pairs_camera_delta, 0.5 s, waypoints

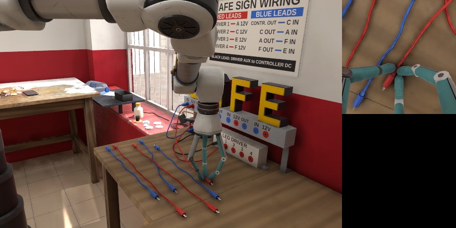R 105 187 805, 0 95 31, 86 -16 48, 6, tips 0 -14 199, 2 2 200, -11 6 200. Base. Camera 433, 0 -95 -30

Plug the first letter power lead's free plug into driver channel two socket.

position x=+0 y=+2 z=+0 rotation rx=-0.1 ry=+0.0 rz=+0.1 grip=-1 thumb thumb_x=+0 thumb_y=+15 thumb_z=-5 index index_x=-17 index_y=-10 index_z=-9 middle middle_x=+18 middle_y=-10 middle_z=-8 | base forward=+0 left=+0 turn_left=+0.0
